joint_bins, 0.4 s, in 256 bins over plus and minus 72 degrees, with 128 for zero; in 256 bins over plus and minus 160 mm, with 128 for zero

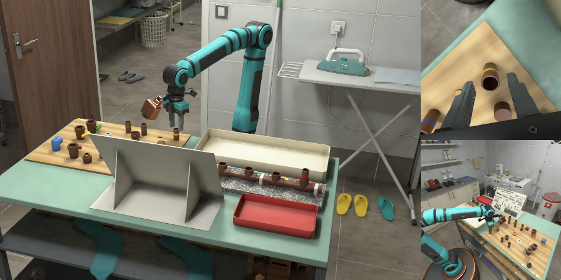R joints -5 -14 116 0 78 2, 506 41 934, 0 0 -100, -5 100 0, 43. Base. Camera 1664 1472 1811, -61 -65 -46, -73 68 2

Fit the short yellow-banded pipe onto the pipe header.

128 129 131 128 125 128 100 128 128 128
